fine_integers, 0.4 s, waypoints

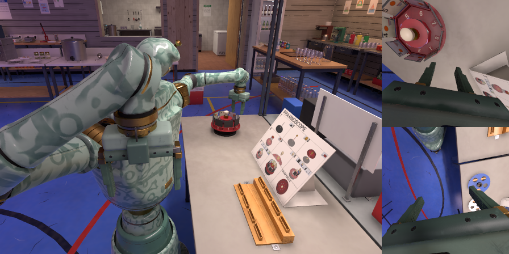R 322 -374 420, 2 0 -100, 85 53 1, 110. L 268 634 187, 0 -1 -100, 95 -30 1, 47. Base. Camera 545 -661 715, -37 82 -44, 91 41 0
32221,-37365,42032,15134,27375,146,11000,26836,63433,18699,25240,18550,-59,4728,0,0,0

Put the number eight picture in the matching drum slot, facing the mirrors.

32272,-37389,42002,15134,27381,157,11000,29299,52026,19837,25274,18441,-220,6190,0,3,1
